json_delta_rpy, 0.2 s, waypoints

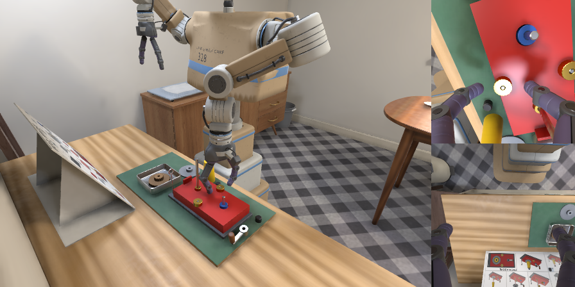R 288 -153 338, 0 0 -100, 0 100 0, 126, tips 0 -74 146, 0 74 147. L 381 333 66, 0 0 -100, 98 -19 0, 52, tips 0 35 146, 0 -33 147. Base. Camera 802 765 522, -60 -65 -47, -73 68 0

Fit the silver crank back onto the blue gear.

{"right": {"position": {"x": -0.1, "y": 0.0, "z": 0.0}, "index": {"index_x": 0.0, "index_y": -0.1, "index_z": 0.0}}, "left": {"position": {"x": 0.0, "y": 0.1, "z": -0.1}, "grip": 0.59, "thumb": {"thumb_x": 0.0, "thumb_y": 10.6, "thumb_z": -0.3}, "index": {"index_x": 0.0, "index_y": -12.0, "index_z": -0.4}}, "base": {"forward": 0.1, "left": -0.1, "turn_left": 0.0}}
